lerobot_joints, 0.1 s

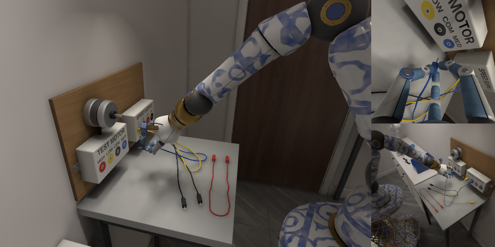R joints -3 27 4 109 63 1 -7, 661 74 122, 67 11 -73, 51 -79 35, 14, tips 0 -7 145, 18 10 147, -10 13 151. Torso joints 523. Camera 205 516 505, 52 -74 -43, -81 -58 2
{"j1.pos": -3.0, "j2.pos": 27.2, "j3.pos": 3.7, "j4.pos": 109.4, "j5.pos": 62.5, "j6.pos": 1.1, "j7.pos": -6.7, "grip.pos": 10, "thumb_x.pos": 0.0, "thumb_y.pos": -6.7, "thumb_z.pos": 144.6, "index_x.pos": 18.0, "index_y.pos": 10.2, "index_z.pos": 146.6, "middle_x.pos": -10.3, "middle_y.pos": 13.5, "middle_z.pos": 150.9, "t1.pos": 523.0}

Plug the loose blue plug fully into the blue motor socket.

{"j1.pos": 11.4, "j2.pos": 31.5, "j3.pos": 22.9, "j4.pos": 107.7, "j5.pos": 57.7, "j6.pos": -8.2, "j7.pos": -6.9, "grip.pos": 0, "thumb_x.pos": 0.0, "thumb_y.pos": 3.1, "thumb_z.pos": 138.9, "index_x.pos": 18.0, "index_y.pos": 10.1, "index_z.pos": 146.6, "middle_x.pos": 2.1, "middle_y.pos": -3.1, "middle_z.pos": 143.0, "t1.pos": 523.1}
